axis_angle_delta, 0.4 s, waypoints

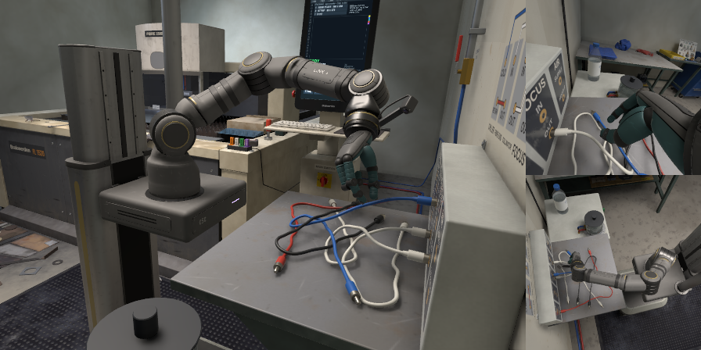R 558 -112 129, 46 -23 -86, -53 -84 -6, 6, tips 13 26 104, 13 53 105, 6 36 62. Base. Camera 633 -671 318, -41 87 -28, 90 44 3

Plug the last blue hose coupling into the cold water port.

position: -1.8 -6.5 -8.5; rotation: 0.14 -0.18 -0.97 28.7; gripper: 0.6; thumb: 0.0 0.0 0.0; index: 0.0 0.0 0.0; middle: 0.0 0.0 -0.1
base: 0.0 0.0 0.0
